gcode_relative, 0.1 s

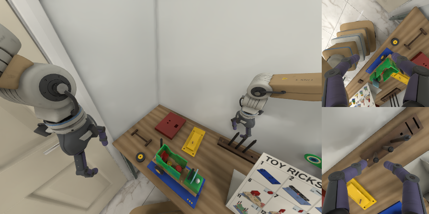R 404 -483 919, 3 -22 -98, -99 -11 0, 33, tips 0 -25 146, 0 25 146. L 270 150 1096, 0 -1 -100, 100 -8 1, 65, tips 0 42 146, 0 -40 147. Base. Head -7 41. Camera 103 -12 1413, 75 -9 -66, -12 -99 0

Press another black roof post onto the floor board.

T1 G91 G1 X-0.1 Y-1.3 Z-5.5 A0.0 B0.0 C0.0 S33.1
T2 G91 G1 X0.0 Y0.0 Z0.0 A0.0 B0.0 C0.0 S65.8
